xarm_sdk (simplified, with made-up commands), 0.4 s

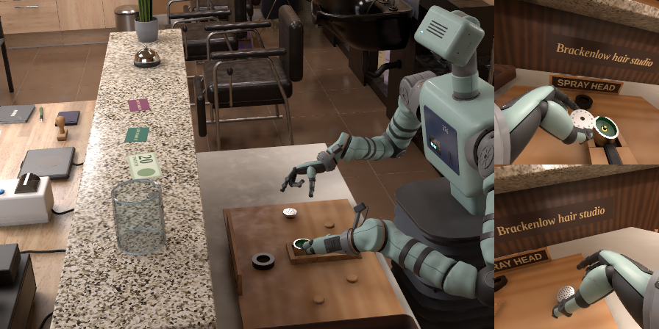R 451 -192 862, 49 66 -57, 80 -60 0, 51, tips 13 -4 105, 13 82 105, 5 36 62. L 493 94 860, 14 -80 -58, -99 -17 0, 24, tips 12 -13 104, 12 -61 105, 5 -38 54. Camera 950 1541 1853, -18 -88 -45, -98 21 -3
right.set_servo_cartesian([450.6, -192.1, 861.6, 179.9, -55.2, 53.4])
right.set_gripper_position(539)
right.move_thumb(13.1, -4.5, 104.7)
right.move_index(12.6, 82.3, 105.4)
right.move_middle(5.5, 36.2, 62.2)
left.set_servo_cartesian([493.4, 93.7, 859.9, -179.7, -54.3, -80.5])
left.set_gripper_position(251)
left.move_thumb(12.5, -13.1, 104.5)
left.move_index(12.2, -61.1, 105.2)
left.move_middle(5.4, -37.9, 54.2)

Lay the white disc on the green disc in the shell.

right.set_servo_cartesian([451.3, -197.7, 843.7, 180.0, -55.1, 49.7])
right.set_gripper_position(543)
right.move_thumb(13.1, -4.4, 104.8)
right.move_index(12.6, 81.9, 105.4)
left.set_servo_cartesian([493.8, 94.2, 859.7, -179.6, -54.3, -80.5])
left.set_gripper_position(87)
left.move_thumb(13.4, -20.7, 103.9)
left.move_index(13.8, -53.8, 104.6)
left.move_middle(5.4, -37.9, 54.0)
